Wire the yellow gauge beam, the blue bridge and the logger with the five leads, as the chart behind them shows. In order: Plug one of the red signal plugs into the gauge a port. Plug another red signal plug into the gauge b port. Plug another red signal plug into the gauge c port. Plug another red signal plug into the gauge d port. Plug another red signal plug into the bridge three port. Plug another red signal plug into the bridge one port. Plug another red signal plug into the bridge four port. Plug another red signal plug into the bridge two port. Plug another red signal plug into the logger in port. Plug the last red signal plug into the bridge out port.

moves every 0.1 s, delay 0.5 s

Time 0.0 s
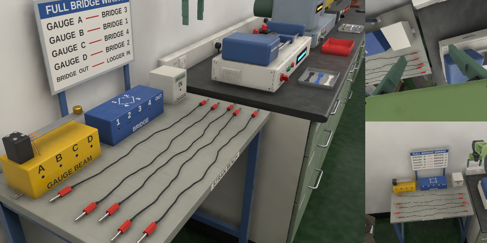C528 R510570576500600500551500586104e596457516

hold
B500499504
B500497515
B500495530
B500492544
B500490556
B499489564
B498488569
B498487570
B497488568
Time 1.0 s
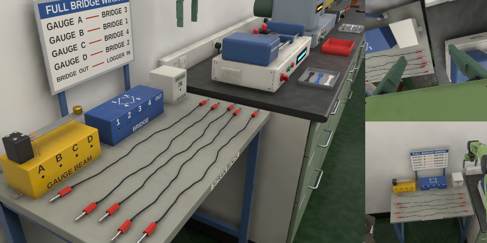C528 R500570560500600500544500590104e591458508

B497490563
B497491555
B497493543
B498495530
B499498515
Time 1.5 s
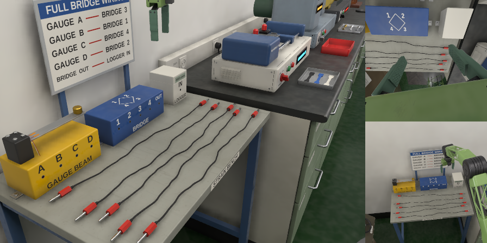C528 R479570507500600500520500598104e580458479

hold
hold
hold
hold
R500500499500500500460
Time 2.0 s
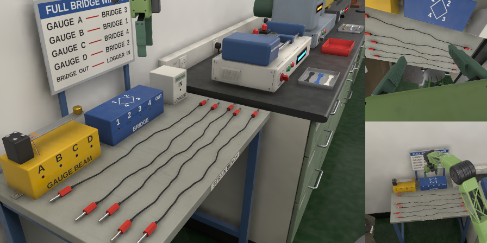C528 R474570474500600500505500600104e578458462

R498503497500499500460
R494507492501496501460
R487517481502491502460
R481527471502487502460
R476534464502484503463
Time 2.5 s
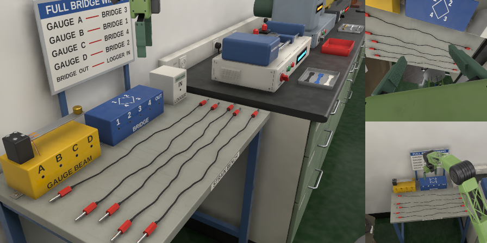C528 R474570475500600500505500600101e578457462

R473536461503482504500
R473535459503481504500
R472537458502481504500
R473537459502482505500
R473537459501482505500
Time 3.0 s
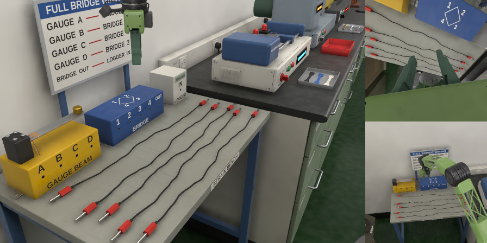C528 R466581463496600502486497599032e571465455

R472536458501481505500
R472537459501481505500
R473536458500481505500
R473536459500481505500
R474535461500483505500
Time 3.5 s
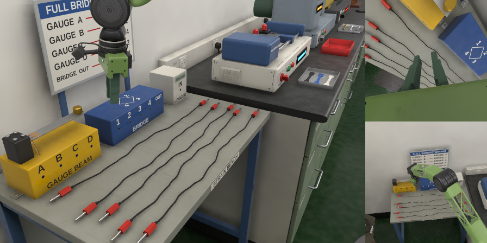C528 R451601440488599504453491588024e559481441

R477534465499485504500
R482530473499489503500
R487524482500494502500
R492514489500497502500
R496508494
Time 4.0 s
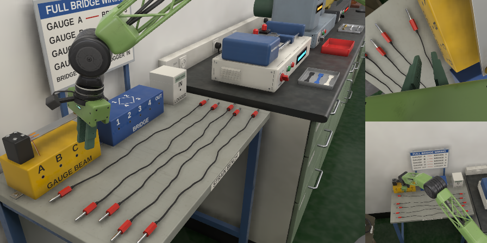C528 R436621417479598499426485566024e549501429

hold
R499501500
hold
hold
hold
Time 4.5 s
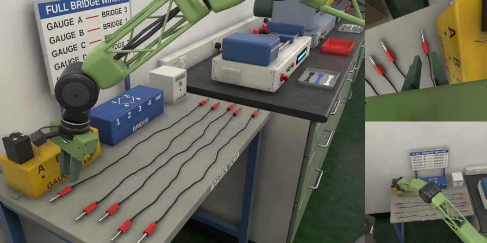C528 R430633407476597496420482557024e544513424

R498506499499500499500
R496512498
R495517498
R495516498499500499500
R495514499
R497513499
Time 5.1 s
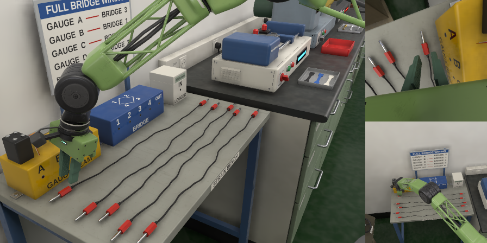C528 R430633407476597495420483557024e544514424

R500506497499500499500
R503504497498499497500
R505503497497499496500
R506501496496500495500
R505501496497500495500
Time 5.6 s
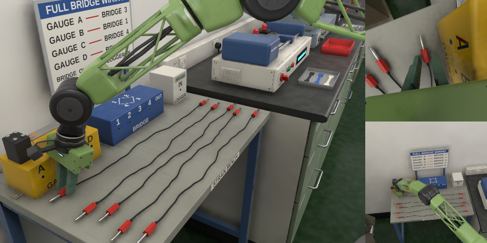C528 R427642406478597494419485557024e541523424

R504502497497500496500
R503502498
hold
R500502500
hold
